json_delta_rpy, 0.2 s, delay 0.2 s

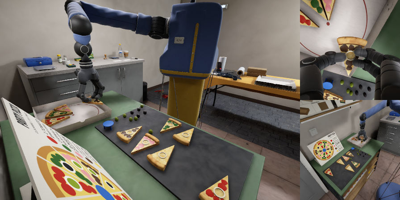R 651 -406 77, -2 1 -100, -100 8 2, 17, tips 0 -21 158, 15 19 160, -15 18 160. Base. Camera 1193 135 394, -85 -32 -41, -36 93 2

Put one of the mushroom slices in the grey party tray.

{"arm": {"position": {"x": 4.2, "y": -45.6, "z": -5.0}, "rotation": {"roll": -0.1, "pitch": 0.1, "yaw": -11.2}, "grip": 0.01}}
